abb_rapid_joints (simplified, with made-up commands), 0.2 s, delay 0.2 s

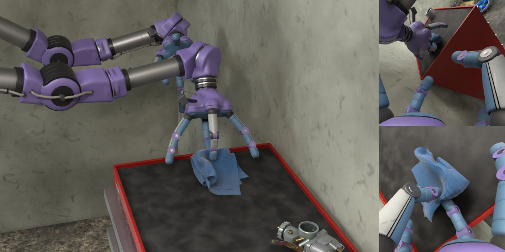R joints 66 -16 31 3 -129 -39, 773 -224 44, 2 -60 -80, -2 80 -60, 1, tips 0 -12 176, 116 0 177, 0 9 173, -116 0 177. L joints 49 9 54 127 -127 52, 720 104 128, -5 -96 -28, -99 7 -7, 60, tips 0 40 179, 146 0 157, 0 -40 179, -146 0 158. Camera 533 -1660 905, 11 88 -47, 99 -12 0
T_ROB_R: MoveAbsJ [65.5,-15.5,31.2,2.7,-129.1,-38.8], v10, fine, tool0;
T_ROB_R: g_MoveTo 0.9;
T_ROB_R: Set_thumb [0.0,-11.8,175.8];
T_ROB_R: Set_index [116.3,-0.2,176.6];
T_ROB_R: Set_middle [0.2,8.7,173.2];
T_ROB_R: Set_ring [-115.7,0.0,176.9];
T_ROB_L: MoveAbsJ [49.5,9.2,53.8,127.2,-127.3,51.7], v10, fine, tool0;
T_ROB_L: g_MoveTo 59.6;
T_ROB_L: Set_thumb [0.0,39.7,179.0];
T_ROB_L: Set_index [145.6,0.0,157.4];
T_ROB_L: Set_middle [0.2,-39.5,178.6];
T_ROB_L: Set_ring [-145.9,0.0,157.7];

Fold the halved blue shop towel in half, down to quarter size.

T_ROB_R: MoveAbsJ [66.1,-16.1,28.9,2.1,-127.6,-38.2], v50, fine, tool0;
T_ROB_R: g_MoveTo 0.0;
T_ROB_R: Set_thumb [0.0,-5.8,172.3];
T_ROB_R: Set_index [116.0,-0.2,176.7];
T_ROB_R: Set_middle [0.2,2.0,169.2];
T_ROB_R: Set_ring [-115.7,0.0,176.3];
T_ROB_L: MoveAbsJ [49.4,9.3,53.9,127.2,-127.3,51.7], v10, fine, tool0;
T_ROB_L: g_MoveTo 60.4;
T_ROB_L: Set_index [145.7,0.0,157.3];
T_ROB_L: Set_middle [0.2,-39.6,178.6];
T_ROB_L: Set_ring [-146.2,0.0,157.8];
